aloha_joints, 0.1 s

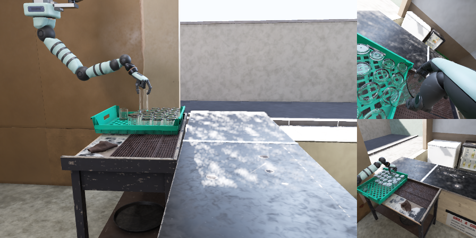R joints 10 39 73 1 -76 -1, 686 -108 252, 0 0 -100, 98 -18 0, 55, tips 15 11 124, 24 81 125, 5 80 125, -12 43 56, -28 40 51. Torso joints 411. Base. Camera 1058 -1892 479, -8 97 -22, 100 8 0
[0.175, 0.688, 1.276, 0.017, -1.320, -0.012, 0.57, 0.015, 0.011, 0.124, 0.024, 0.081, 0.125, 0.005, 0.080, 0.125, -0.012, 0.043, 0.056, -0.028, 0.040, 0.051, 0.411, 0.000, 0.000, 0.000]

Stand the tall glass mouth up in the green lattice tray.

[0.176, 0.691, 1.275, 0.017, -1.320, -0.013, 0.42, 0.017, 0.038, 0.119, 0.023, 0.067, 0.124, 0.005, 0.066, 0.122, -0.012, 0.042, 0.056, -0.027, 0.040, 0.050, 0.411, -0.039, 0.033, 0.000]
